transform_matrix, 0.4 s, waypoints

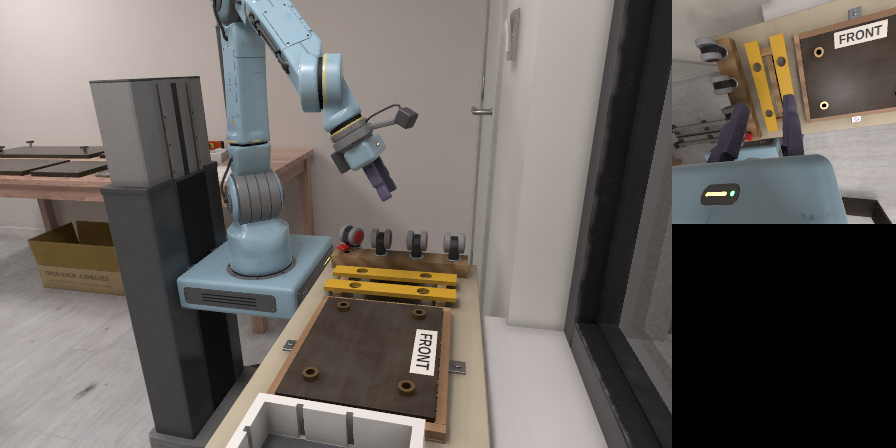R 395 -214 201, 49 -1 -87, -1 -100 0, 41. Camera 503 -885 388, -26 91 -33, 96 26 -4
matrix: 0.871 -0.011 0.492 0.395 -0.009 -1.000 -0.006 -0.214 0.492 0.001 -0.871 0.201; gripper: 0.041

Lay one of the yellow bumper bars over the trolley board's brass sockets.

matrix: 0.871 -0.011 0.492 0.395 -0.009 -1.000 -0.006 -0.214 0.492 0.000 -0.871 0.094
